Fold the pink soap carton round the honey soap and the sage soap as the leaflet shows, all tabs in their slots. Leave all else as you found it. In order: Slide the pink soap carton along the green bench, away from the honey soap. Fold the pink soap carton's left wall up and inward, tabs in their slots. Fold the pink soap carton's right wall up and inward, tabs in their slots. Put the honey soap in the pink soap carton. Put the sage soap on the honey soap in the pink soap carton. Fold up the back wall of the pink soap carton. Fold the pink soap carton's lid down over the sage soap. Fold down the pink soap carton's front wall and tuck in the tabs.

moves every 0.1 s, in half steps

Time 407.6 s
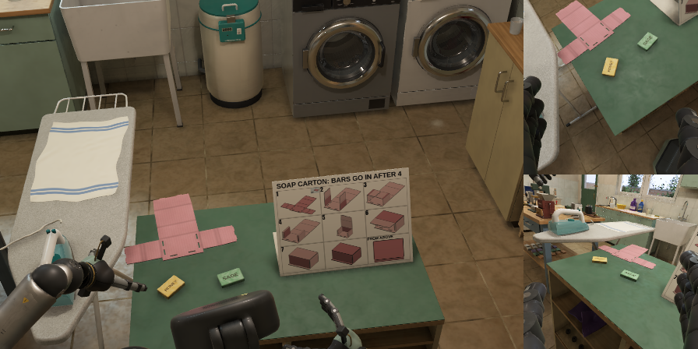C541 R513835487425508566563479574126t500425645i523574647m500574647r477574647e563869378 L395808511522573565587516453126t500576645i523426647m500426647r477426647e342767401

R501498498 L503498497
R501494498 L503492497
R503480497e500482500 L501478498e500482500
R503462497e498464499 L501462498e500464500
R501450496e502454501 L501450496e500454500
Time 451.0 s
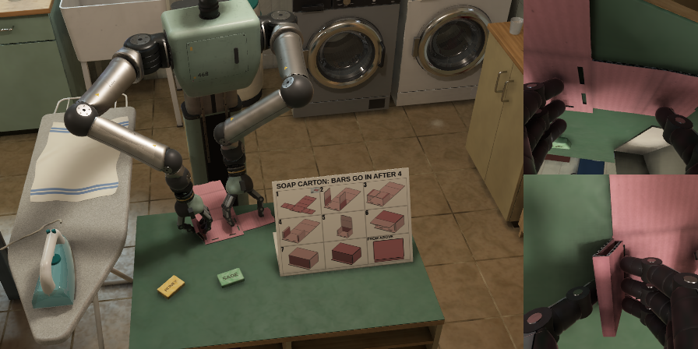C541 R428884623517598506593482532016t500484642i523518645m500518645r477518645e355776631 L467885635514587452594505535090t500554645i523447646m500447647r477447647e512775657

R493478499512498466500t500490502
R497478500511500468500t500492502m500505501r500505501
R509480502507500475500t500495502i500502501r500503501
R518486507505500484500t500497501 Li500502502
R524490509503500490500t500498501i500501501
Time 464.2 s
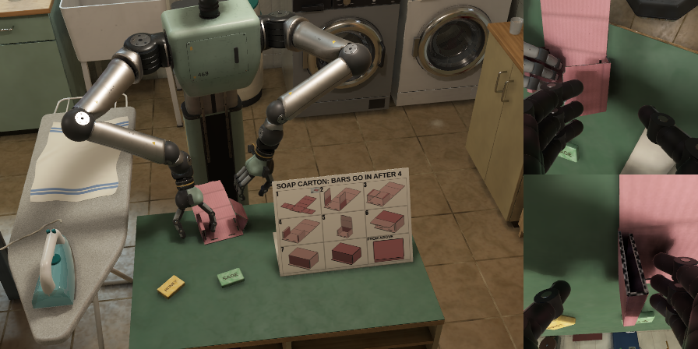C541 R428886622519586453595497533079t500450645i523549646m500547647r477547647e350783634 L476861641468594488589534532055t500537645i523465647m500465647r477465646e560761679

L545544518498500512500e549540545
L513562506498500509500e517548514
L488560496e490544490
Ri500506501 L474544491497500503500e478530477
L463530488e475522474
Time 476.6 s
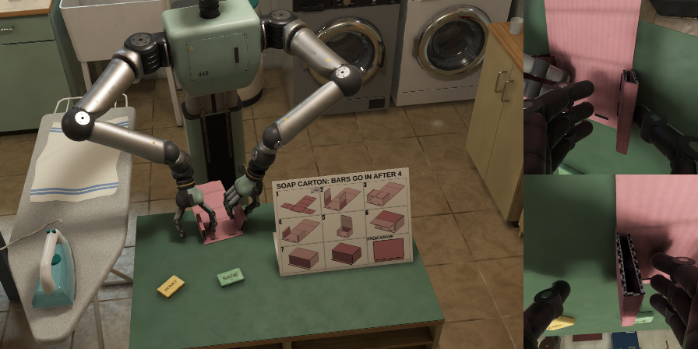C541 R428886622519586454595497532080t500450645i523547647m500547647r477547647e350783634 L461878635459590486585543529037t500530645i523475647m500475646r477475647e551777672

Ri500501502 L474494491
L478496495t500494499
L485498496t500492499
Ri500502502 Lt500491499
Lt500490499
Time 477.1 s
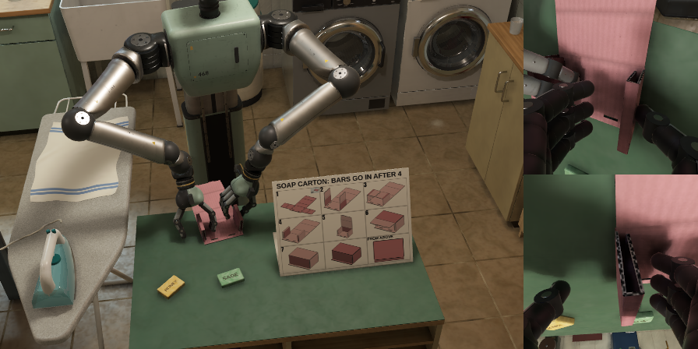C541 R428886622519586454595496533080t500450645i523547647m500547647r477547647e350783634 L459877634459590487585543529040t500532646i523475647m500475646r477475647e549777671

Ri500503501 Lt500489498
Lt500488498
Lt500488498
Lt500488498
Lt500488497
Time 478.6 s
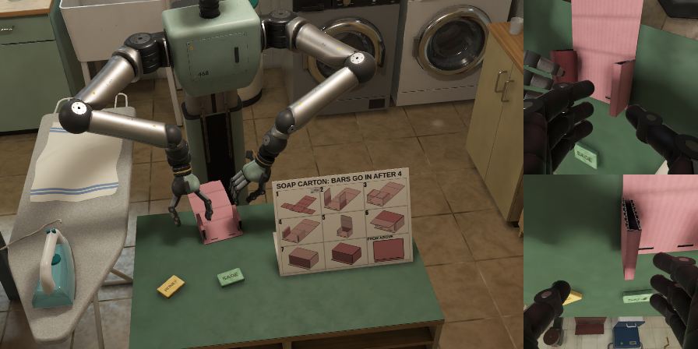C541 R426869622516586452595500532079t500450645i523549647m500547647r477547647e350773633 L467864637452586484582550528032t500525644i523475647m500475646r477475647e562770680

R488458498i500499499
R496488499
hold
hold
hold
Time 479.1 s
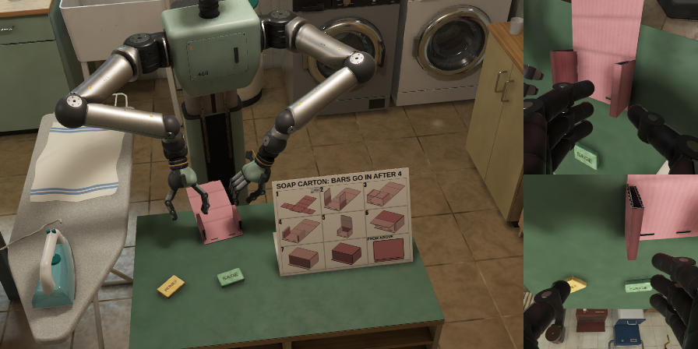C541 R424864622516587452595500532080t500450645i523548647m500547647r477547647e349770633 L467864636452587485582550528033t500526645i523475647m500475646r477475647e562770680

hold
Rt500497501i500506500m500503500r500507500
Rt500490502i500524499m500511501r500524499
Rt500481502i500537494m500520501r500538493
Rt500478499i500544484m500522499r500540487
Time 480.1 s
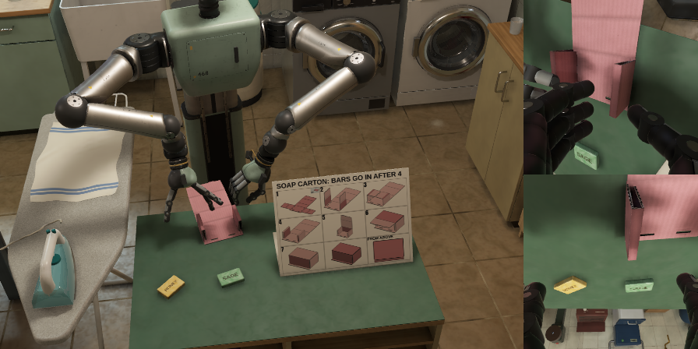C541 R424864622516587452595500532126t500425645i523603629m500573647r477602630e349770633 L467864636452587484582550528033t500526645i523475647m500475646r477475647e562770680

R495496475501516498500t500505500m500495500 L499500514497512507500t500505500i500495500m500495500r500496500
R490494443501534498500t500508500m500492500r500501499 L498500532492528516500t500508500i500492500m500492500r500492500
R487504415503548497500t500509500m500490500 L497502544487538523500t500511500i500490500m500490500r500490500
R485516398504558495500t500510500m500490500 L494504552480544528500t500512500i500489500m500489500r500489500
R480532391504562495500t500509500m500490500e546510478 L492508558473546533500t500512500i500488500m500488500r500488500
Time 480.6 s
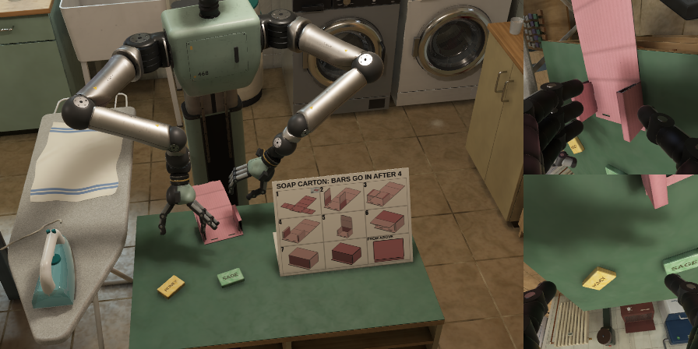C541 R420867601499588452600497492105t500437646i523603629m500560647r477603629e355769630 L465865646434575492575566496057t500538645i523463647m500463647r477463647e569775688

R481542394503560497500t500507499m500490500 L493510559469542532500t500512500i500488500m500488500r500488500e533536548
R477548391503562497500t500506499m500489500 L492514563464538532500t500513500i500488500m500488500r500488500e529536547
R479548396502560494500t500506499m500489500 L489518564459534531500t500513500i500488500m500488500r500489500
R482540408501552496500t500507500m500496500 L490526566453528529500t500513500i500488500m500489500r500489500
R484530425503542497500t500508500m500496500 L489528568447522527500t500512500i500489500m500489500r500489500
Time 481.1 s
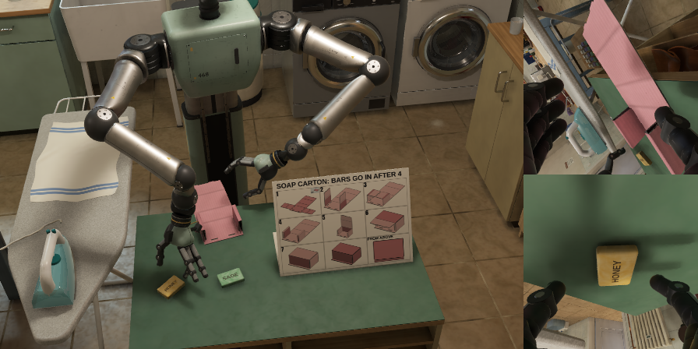C541 R414879573477589461581496442083t500446645i523603629m500547647r477603629e370777626 L462870663414551492547571448093t500556645i523445647m500445647r477446647e576786701

R491514457500526497500t500509500m500497500 L489532568447518521500t500512500i500489500m500489500r500488500e513564560
R497504487t500501500m500493500r500499501 L487538570443514516500t500512500i500489500m500489500r500488500
Rt500497500m500499500r500499500 L486542571440510510500t500510500i500491500m500491500e502566561
Rt500500499r500500499 L487544570438508506500t500507499r500495499e496562556
Rt500505500r500501499 L489550568440506500500t500503500e492558551
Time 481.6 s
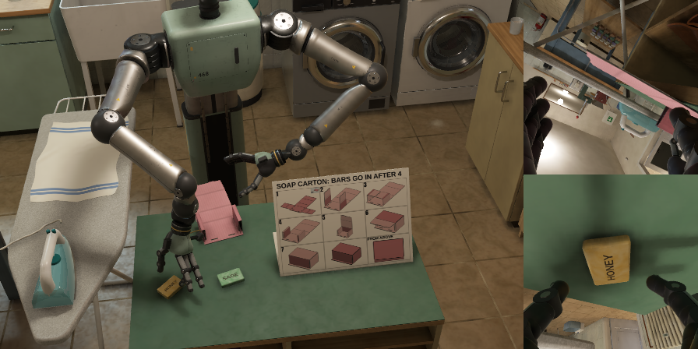C541 R414880570475589463576494436077t500449645i523603629m500544647r477602629e375779625 L459881681408534480533537413121t500569645i523431647m500431647r477432647e578803717

Rm500493499r500501500 L488554565440504495500e488558552
Rt500513500i500497503m500479497r500498502 L489550558447502493500
Rt500501500i500499500m500501500r500499501 L491538546458502492500
Rt500499500i500500499m500508501 L493522528475500493500
Rt500497500i500502498 L497508510
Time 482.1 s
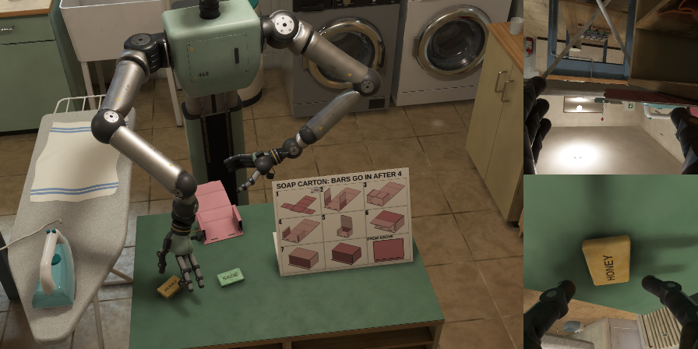C541 R414881570475589463576494436068t500455645i523601630m500541647r477602630e375779625 L457891693410531469532500405122t500571645i523431647m500431647r477431646e575814727

Rr500501499 L499502502498500499500
L500500500
hold
hold
hold
L497498500
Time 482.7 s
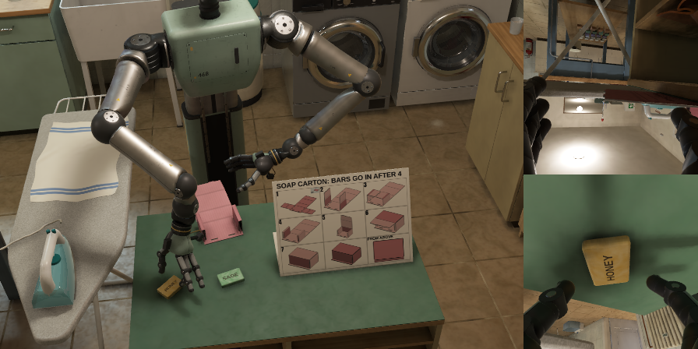C541 R414881570475589463576494436071t500455645i523603629m500543647r477602629e375779625 L457891693410531470532500405122t500571645i523431647m500431647r477431646e575814727

hold
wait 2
R499500502
R497504500
R497508500t500501500m500499500
R497510500500502500500m500499500
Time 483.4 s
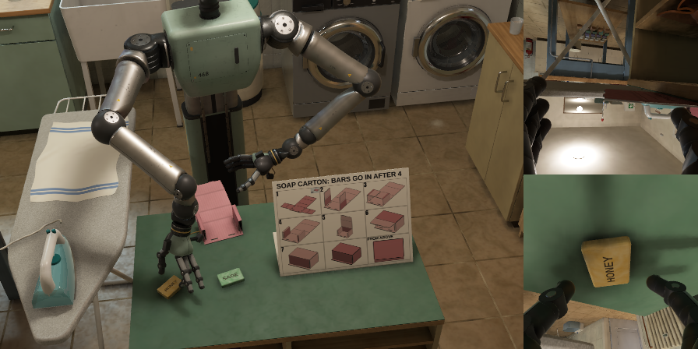C541 R414882569475589463576494436071t500455645i523603629m500543647r477603629e375780625 L457891692410531470532500405122t500571645i523431647m500431647r477431646e575814727

R499512502
R499510502
R497510500
R498508499500502500500
R498510499
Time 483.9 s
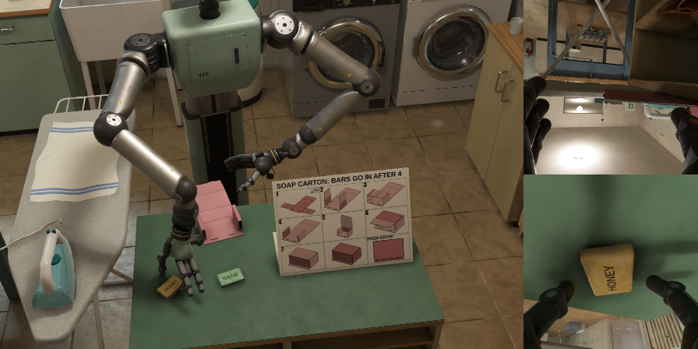C541 R413885569474589463575495435070t500455645i523603629m500543647r477603629e376782625 L457891692410531470532500405122t500571645i523431647m500431647r477431646e575814727

R500510500t500501500m500499500
R499510502t500503500i500499501m500495500r500499501
R499510502500502500500t500501500i500500501m500499500r500501500
R497510500
R497508500
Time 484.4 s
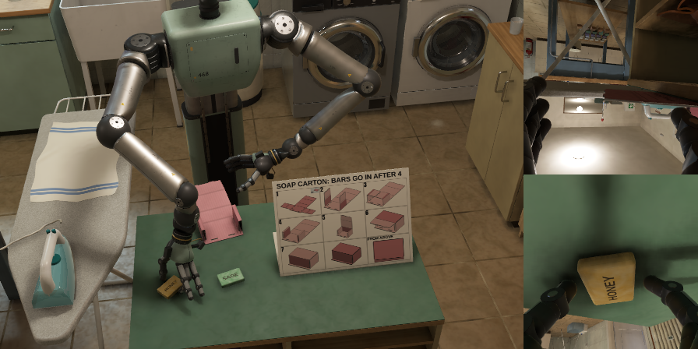C541 R413888569474590464575495434066t500457645i523603629m500540647r477603628e378784625 L457891692410531470532500405122t500571645i523431647m500431647r477431646e575814727

R499498502t500501500
Ri500501499
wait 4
Rr500501499
Rt500504500m500496500
R499496502t500505500m500495500
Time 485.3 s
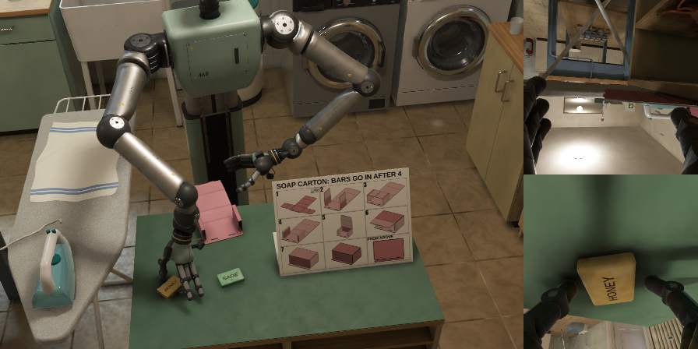C541 R413888569474590464575495434065t500458645i523601630m500541647r477601631e378784625 L457891692410531470532500405122t500571645i523431647m500431647r477431646e575814727

Rm500495500
Rt500505500m500495500
Rt500505500m500495500
Rt500505500m500495500
Rt500505500m500495500
Rt500505500m500495500
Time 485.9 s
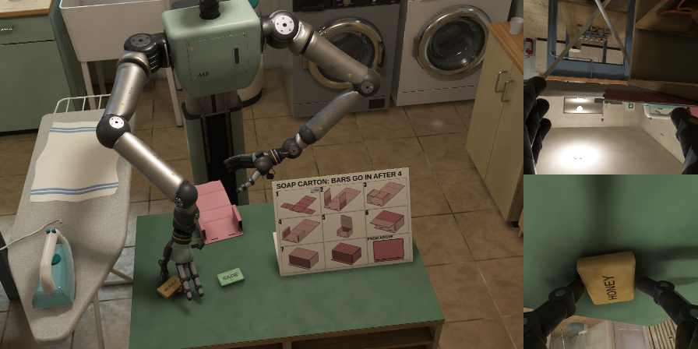C541 R413888569474590464575495434048t500466645i523601630m500532647r477601631e377784625 L457891692410531470532500405122t500571645i523431647m500431647r477431646e575814727

Rt500501500m500498500
Rt500504499i500501499m500493498r500501499
Rt500508498i500498502m500487497r500498501
Rt500512497i500494505m500482495r500495504
Ri500492506r500493505
Rt500512497i500492506r500495504
Ri500493505m500482496r500497502
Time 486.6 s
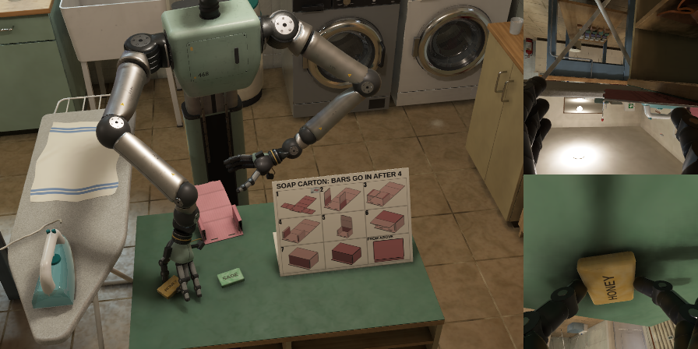C541 R413888569474590464575495434045t500468645i523593637m500530646r477590639e377784625 L457891692410531470532500405122t500571645i523431647m500431647r477431646e575814727

Ri500493504
hold
Rt500511498i500495503r500497502
R499496502i500494503m500482495r500496502
hold
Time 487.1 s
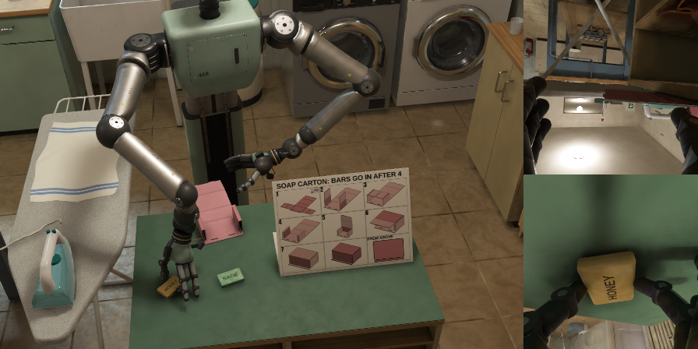C541 R413888569474590464575495434045t500468645i523584642m500530647r477587641e377784625 L457891692410531470532500405122t500571645i523431647m500431647r477431646e575814727

hold
Ri500496502r500496502
hold
R497486503i500497501r500495502
R497466503
R499450502r500496501
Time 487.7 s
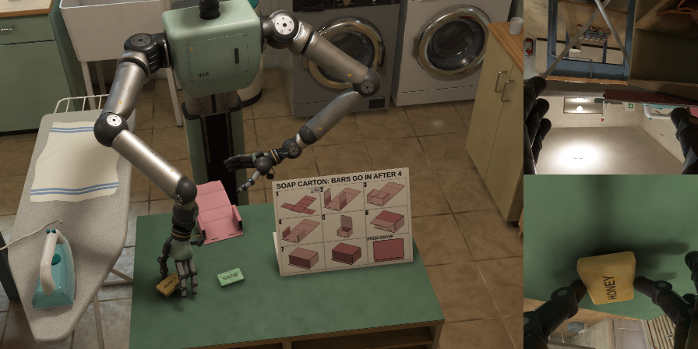C541 R413883569474590464575495434045t500468645i523577645m500530647r477580644e376782625 L457891692410531470532500405122t500571645i523431647m500431647r477431646e575814727

R500446503
R502456510504492501500
R509476523513476503500
R518484535520460501500
R522482546523448501500
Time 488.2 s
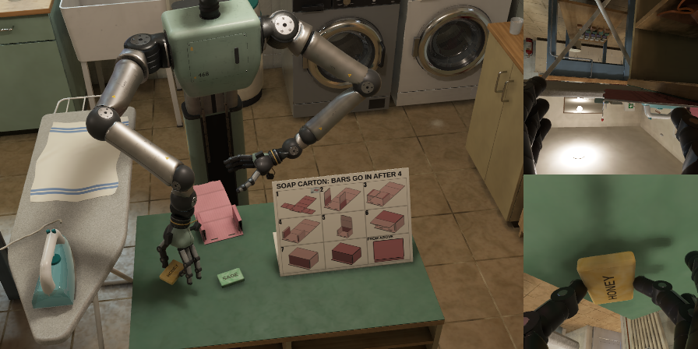C541 R416875574481593469587502452045t500468645i523578645m500530647r477578645e372776625 L457891692410531470532500405122t500571645i523431647m500431647r477431646e575814727

R524478550523444501500e476476504
R524476550523442501500e479474504
R524474550521440499500e478478505
R522472552519440495500e474478507
R524470550518440494500
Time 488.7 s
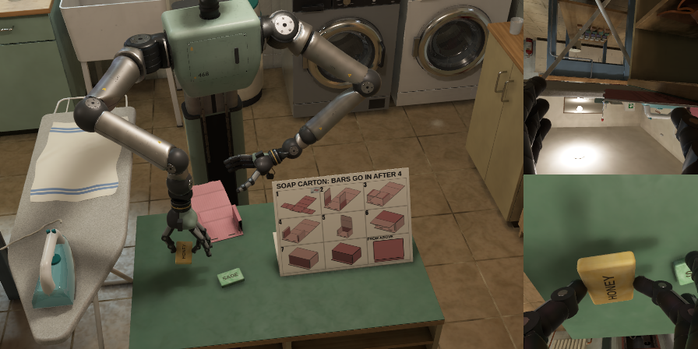C541 R423868588497598481600504507045t500468645i523578645m500530647r477578645e364769627 L457891692410531470532500405122t500571645i523431647m500431647r477431646e575814727

R522472549515438494500
R522472549511440493500
R524474550510440490500
R524474550509438489500
R524478550506438489500e481486508
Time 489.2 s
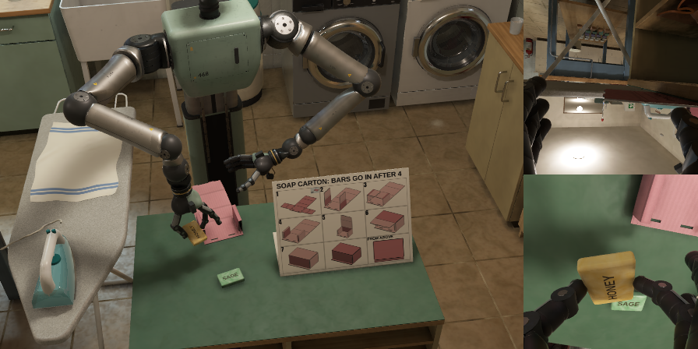C541 R430862601513599493579494560045t500468645i523578645m500530647r477578645e357766630 L457891692410531470532500405122t500571645i523431647m500431647r477431646e575814727

R524482550504440488500e484488507
R525486549501438486500e481496508
R524490550500438484500e478502508
R524496550498438483500e487506507
R522504549497438482500e489512507
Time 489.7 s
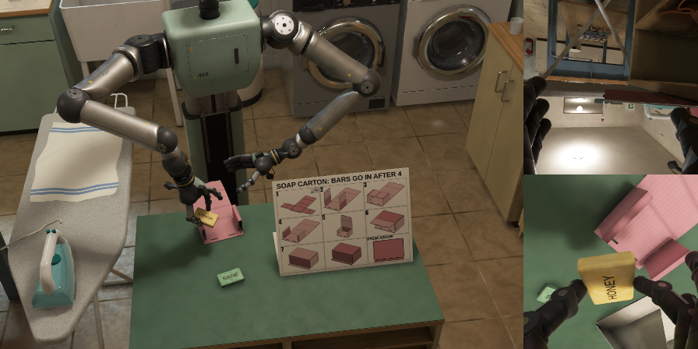C541 R437859615527596505532486594045t500468645i523578645m500530647r477578645e352765632 L457891693410531470532500405122t500571645i523431647m500431647r477431646e575815727

R525508549495440481500e489508504
R524516550494440479500
R524526550491440480500
R520530545491448480500
R517528537491458482500
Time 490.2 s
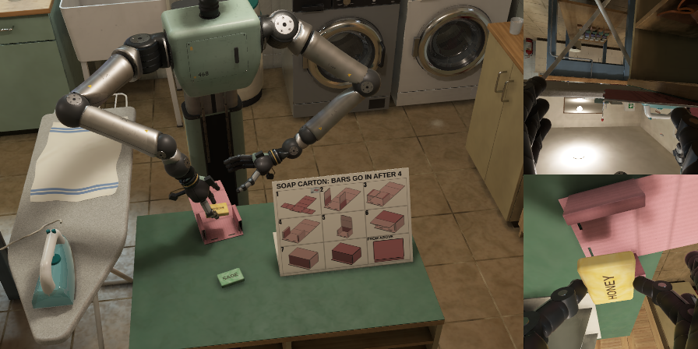C541 R444866627538591516478492597045t500468645i523578645m500530647r477578645e350769633 L457891692410531470532500405122t500571645i523431647m500431647r477431646e575814726

R511520524494472488500
R506508512
hold
R499498502500500500500
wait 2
R494520501
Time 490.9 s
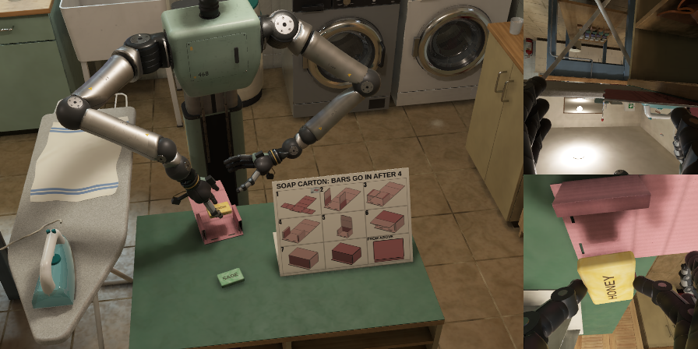C541 R445868629540590518469495595045t500468645i523578645m500530647r477578645e350771633 L457891692410531470532500405122t500571645i523431647m500431647r477431646e575814726

R492540501500502500500
R493550502
R497550500
R499550502
R499546502e514522496
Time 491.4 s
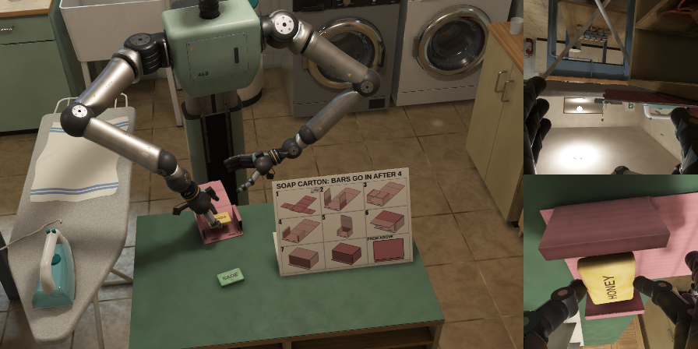C541 R444881629540590519469494595045t500468645i523578645m500530647r477578645e351778632 L457891692410531470532500405122t500571645i523431647m500431647r477431646e575814726

R499536502e515512494
R499526502e511510496
Re503508500
R500502503
R500498503
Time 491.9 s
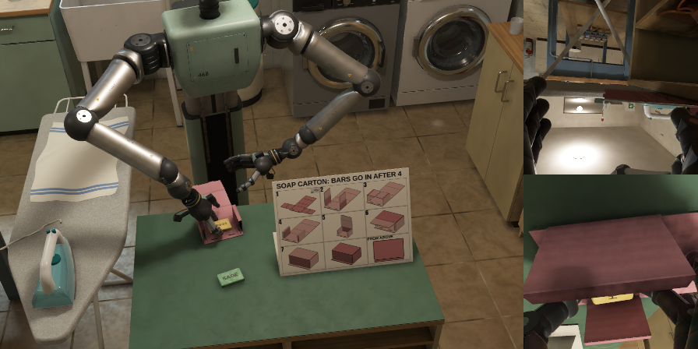C541 R444887629541590518469494595045t500468645i523578645m500530647r477578645e353781632 L457891692410531470532500405122t500571645i523431647m500431647r477431646e575814727

hold
Rt500509498m500487497
Rt500503499m500495499
Rt500499500m500501500
hold
Rt500499500
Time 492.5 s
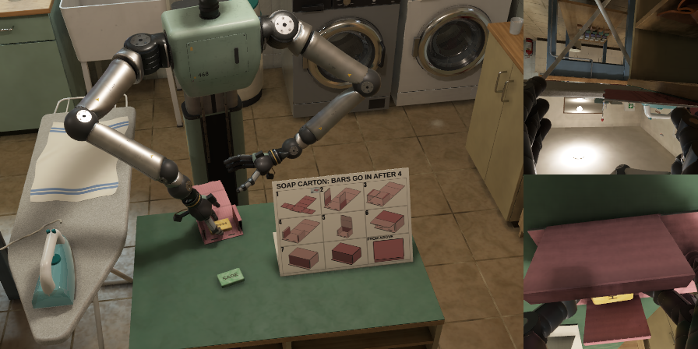C541 R444887629540590518469494595048t500466645i523578645m500532647r477578645e353781632 L457891692410531470532500405122t500571645i523431647m500431647r477431646e575814727

Rt500499500m500501500
Rt500497500i500503499m500503500r500503499
Rt500493500i500510495m500507500r500510495
Rt500492500i500514492m500508500r500513493
Rt500495500i500514492r500514492
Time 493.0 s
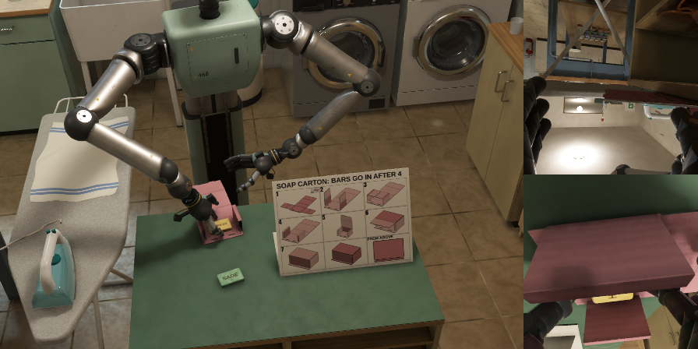C541 R444887629540590518469494595061t500460645i523588639m500538647r477588639e353781632 L457891692410531470532500405122t500571645i523431647m500431647r477431646e575814727

Ri500512492m500503500r500511493
Ri500510492m500501500r500510493
R499494502i500508494r500508494
R499468502r500506495
R499438502
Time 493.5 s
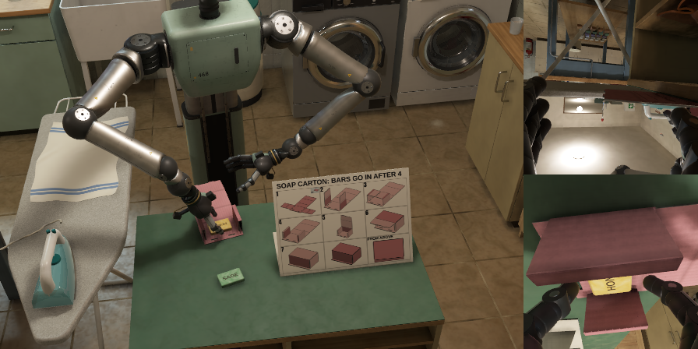C541 R444882629541590518470495595063t500459645i523602630m500540647r477602630e352780632 L457891692410531470532500405122t500571645i523431647m500431647r477431646e575814727

R499426502
R500428497t500498500m500502500
R504444473500498500500t500496500m500504500
R510462444500496500500t500496500
R516468417500496500500e539472480
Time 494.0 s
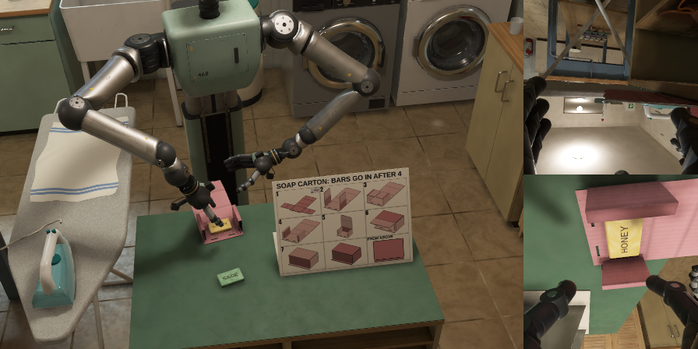C541 R445868623541590518468495595069t500456645i523602629m500543647r477602629e351772632 L457891693410531470532500405122t500571645i523431647m500431647r477431646e575814727

R517468403500496500500
R518474399500496500500
R516486397500494500500
R516506397
R517528403499496502500
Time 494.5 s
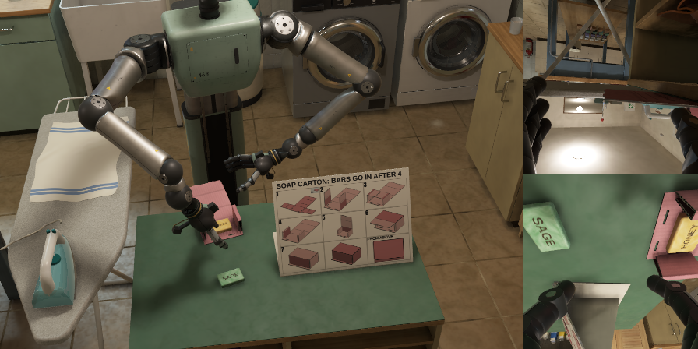C541 R450865592540589521464494593071t500455645i523602629m500544647r477602629e368768626 L457891692410531470532500405122t500571645i523431647m500431647r477431646e575814727

R515552409499496502500
R513566420
R510566441497498500500
R507554459
R502530478
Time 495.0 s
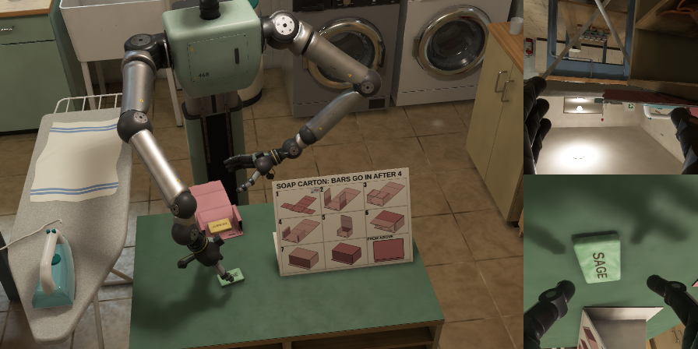C541 R454880575539590522461494592071t500455645i523602629m500544647r477602629e394779624 L457891692410531470532500405122t500571645i523431647m500431647r477431646e575814727

hold
hold
hold
hold
R499504502
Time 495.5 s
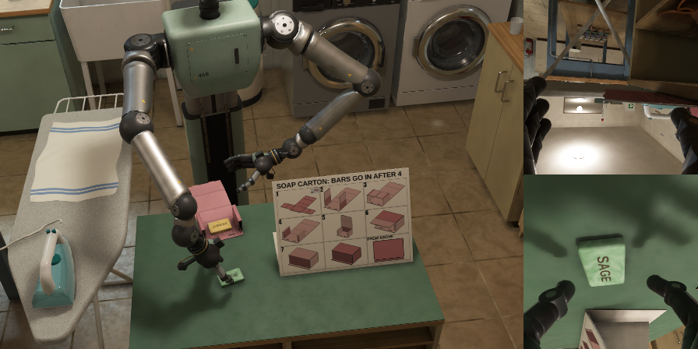C541 R453881575539590521462495592071t500455645i523602629m500544647r477602629e395781624 L457891693410531470532500405122t500571645i523431647m500431647r477431646e575814727

R500508503
R500510503
R500510503t500501500m500499500
R500510503
R500508503500502500500
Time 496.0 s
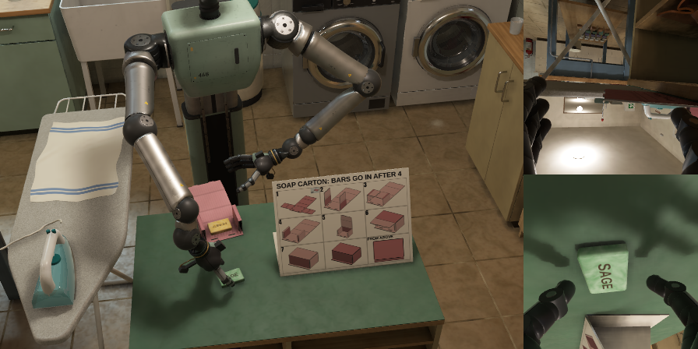C541 R454884575539590521462494592070t500455645i523602629m500543647r477602629e397783625 L457891692410531470532500405122t500571645i523431647m500431647r477431646e575814727

R502508501
R502508501
R500510503m500499500
R499510502498502499500
R499510502t500502500m500497500
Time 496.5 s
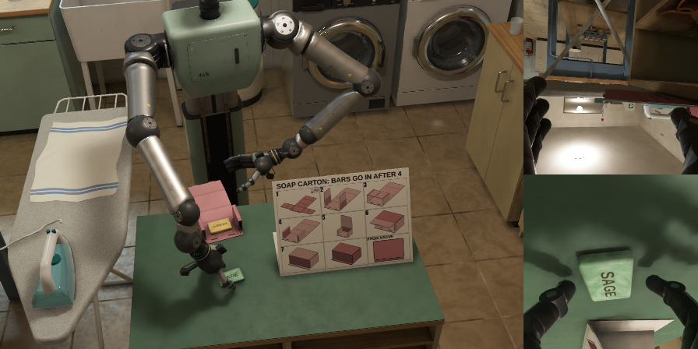C541 R454887574539590520463495593069t500456645i523602629m500542647r477602629e399785625 L457891692410531470532500405122t500571645i523431647m500431647r477431646e575814727

R499510502t500506500i500498502m500492499r500498502
R502508504t500502500i500500499m500498500r500500501
R500508503t500499500m500502500
R500508503500502500500t500499500m500503500r500501499
R497498503500500500500t500498500i500502498m500502500
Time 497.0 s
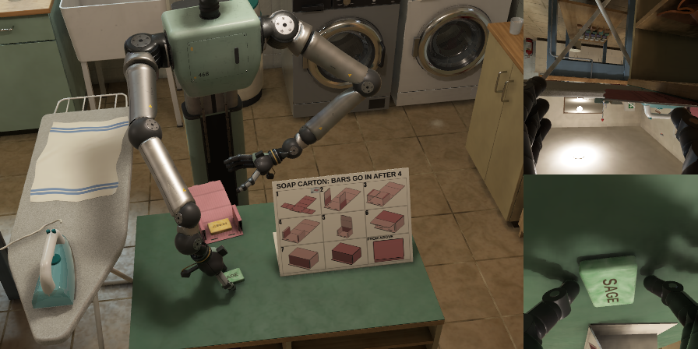C541 R455889574540590520464496593063t500459645i523599633m500541646r477601630e400787626 L457891693410531470532500405122t500571645i523431647m500431647r477431646e575814727

R496496505i500502498
hold
hold
Ri500505496
hold
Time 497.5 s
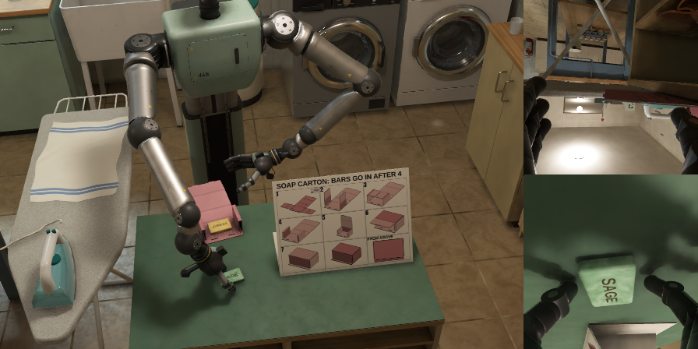C541 R455888574539590520463495593065t500458645i523599633m500541647r477601631e400787626 L457891692410531470532500405122t500571645i523431647m500431647r477431646e575815727

R497498503500502500500t500502500m500498500
R497496503t500505500m500495500
hold
Rt500505500m500495500
Rt500505500m500495500
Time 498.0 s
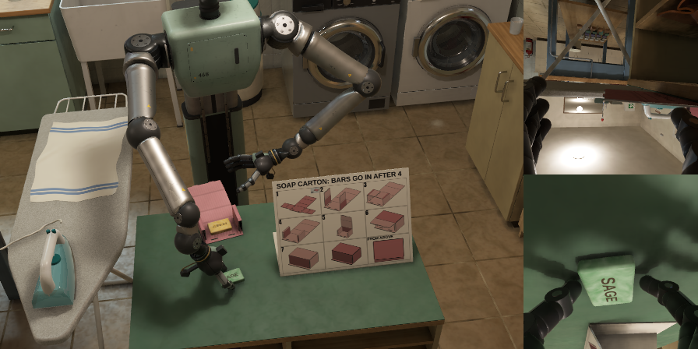C541 R455888574539590520464495593055t500462645i523601630m500536647r477601631e399787626 L457891692410531470532500405122t500571645i523431647m500431647r477431646e575814727

Rt500505500m500495500
Rt500505500m500495500
Rt500505500m500495500
Rt500501500m500495500
Rt500503500m500495499r500501499
Rt500507498i500498502m500489497r500498501
Rt500511497i500494505m500483495r500495504
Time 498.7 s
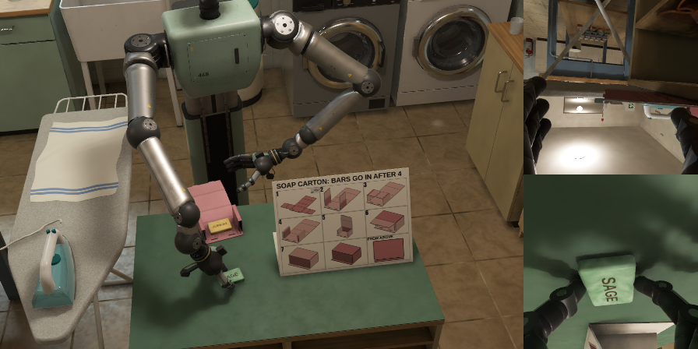C541 R455888574539590520464495593045t500467645i523600631m500530646r477598633e399787626 L457891692410531470532500405122t500571645i523431647m500431647r477431646e575814727

Ri500492506m500484496r500493505
Rt500512498i500492506m500483496r500495504
Ri500493505r500497502
Ri500493504r500499501
Ri500493504
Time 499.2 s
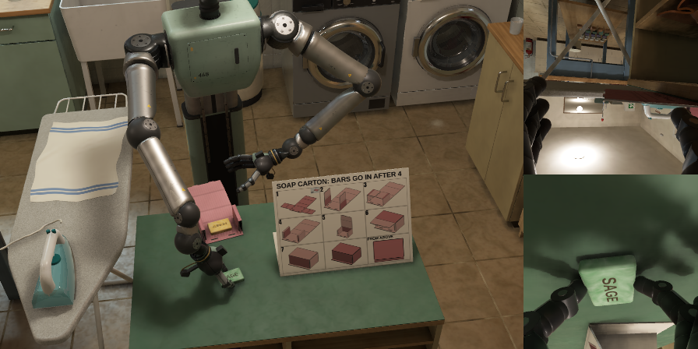C541 R455888574539590520464495593045t500468645i523588640m500530646r477590639e399787626 L457891692410531470532500405122t500571645i523431647m500431647r477431646e575814727

R497484503i500494504r500498501
R497462503i500493504r500499501
R497446503
R498446506i500498501r500498501
R495444516i500499500r500499501
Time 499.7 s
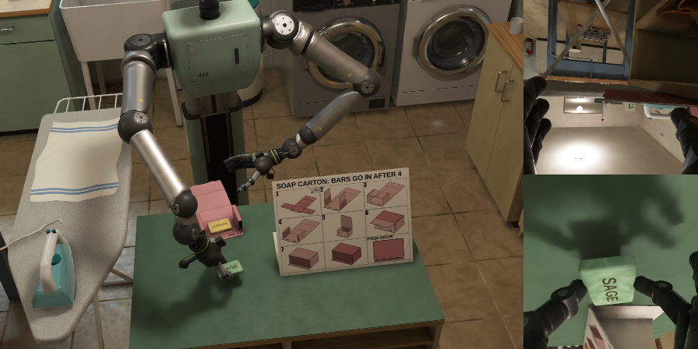C541 R455878575539590520464495593045t500468645i523581644m500530646r477587641e394780624 L457891692410531470532500405122t500571645i523431647m500431647r477431646e575814727

R491440534
R487434557500502500500i500498501r500499501
R484430577i500497501r500499500
R481438590502502501500r500501499
R480454600503502500500
